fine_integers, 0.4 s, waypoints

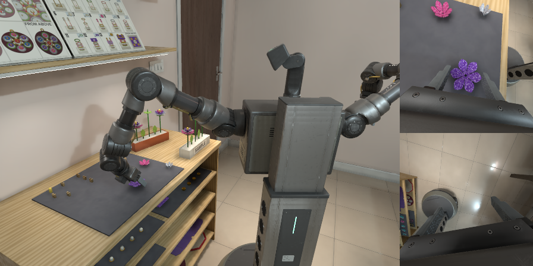R 361 -519 184, 0 0 -100, 0 -100 0, 110. L 5 630 38, 52 -28 -81, -48 -88 0, 70. Base. Camera -932 370 654, 92 -1 -38, -1 -100 1
36069,-51939,18420,31411,-4,4,11000,480,63014,3796,27580,-7120,8983,7047,0,0,0

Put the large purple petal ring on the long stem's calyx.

36058,-52032,18377,31419,-11,-3,11000,7491,64976,9796,29282,-5586,8629,6747,-4,-7,-3
